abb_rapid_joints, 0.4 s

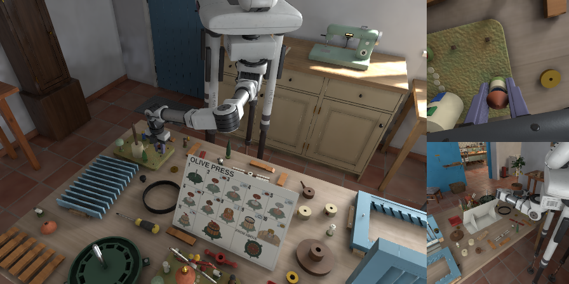R joints 22 94 104 110 90 75 82, 350 -446 65, -1 1 -100, 56 83 0, 25. Torso joints 684. Base. Camera 1385 -336 972, -76 11 -64, 13 99 2
MoveAbsJ [22.3,94.3,104.5,110.4,90.1,75.0,81.9], vmax, fine, tool0;
g_MoveTo 25.2;
Set_torso [683.7];
Set_base [0.0,0.0,0.0];

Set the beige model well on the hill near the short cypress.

MoveAbsJ [22.9,92.0,106.9,109.1,92.7,73.1,78.5], vmax, fine, tool0;
g_MoveTo 22.4;
Set_base [0.1,0.0,0.0];
